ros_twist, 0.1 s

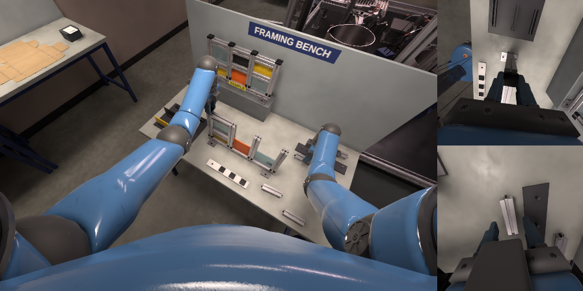R 524 -478 61, 0 0 -100, 84 -54 0, 54. L 676 33 266, 0 0 -100, 83 -56 0, 29. Base. Camera 97 -1 909, 50 0 -86, -1 -100 0

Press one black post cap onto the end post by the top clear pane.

right_twist: {linear: {x: 0.000, y: 0.000, z: 0.000}, angular: {x: 0.00, y: 0.00, z: 0.00}}
right_gripper: {position: 0.054}
left_twist: {linear: {x: 0.002, y: 0.000, z: -0.012}, angular: {x: 0.00, y: 0.00, z: 0.00}}
left_gripper: {position: 0.019}
cmd_vel: {linear: {x: 0.000, y: 0.000}, angular: {z: 0.00}}
